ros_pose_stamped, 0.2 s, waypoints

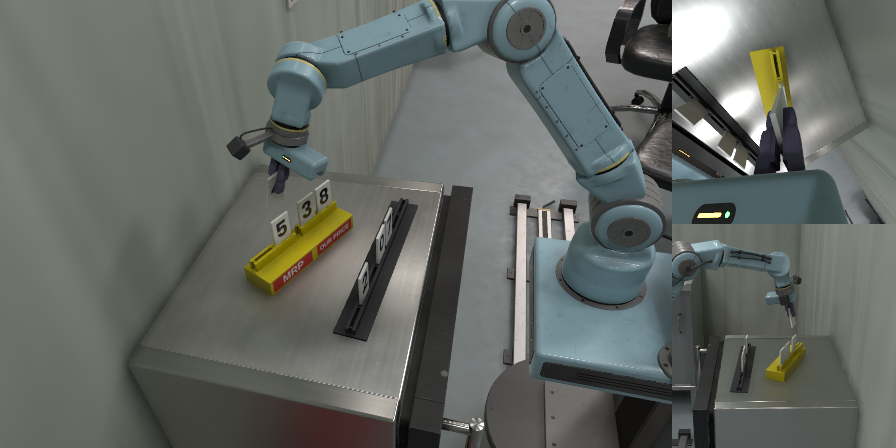R 654 171 197, 28 16 -95, 91 -36 21, 4. Camera 328 833 717, 24 -72 -65, -96 -27 -6
pose: {position: {x: 0.6539, y: 0.1711, z: 0.1972}, orientation: {x: 0.807, y: 0.566, z: 0.165, w: 0.016}}
gripper: {position: 0.0038}

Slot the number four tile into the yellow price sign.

pose: {position: {x: 0.6764, y: 0.1975, z: 0.1734}, orientation: {x: 0.822, y: 0.551, z: 0.137, w: -0.032}}
gripper: {position: 0.0000}
